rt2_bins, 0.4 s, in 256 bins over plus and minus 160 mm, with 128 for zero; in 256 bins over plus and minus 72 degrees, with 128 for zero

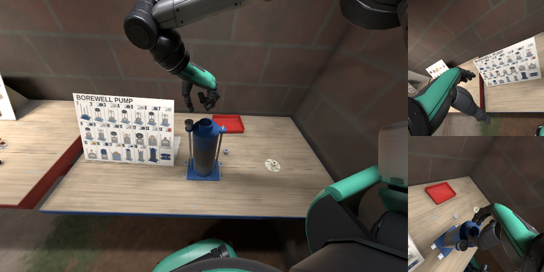R 457 -143 1075, 0 0 -100, 2 -100 0, 34, tips 15 22 125, 24 71 126, 6 71 125, -10 41 66, -22 39 60. L 426 247 1210, 0 0 -100, -100 0 0, 96, tips 15 12 123, 21 -106 124, 4 -106 125, -13 -107 122, -28 -104 102. Base. Head -20 40. Camera 129 -29 1308, 64 -26 -72, -34 -94 4

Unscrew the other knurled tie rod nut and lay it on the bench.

0 124 150 101 127 128 81 166 128 128 128 128 128 128 128 128 128 128 128 128 128 128 128 128 128 128 128 128 128 0 128 128 128 128 128 128 128 128 128 128 128 128 128 128 128 128 128 128 128 128
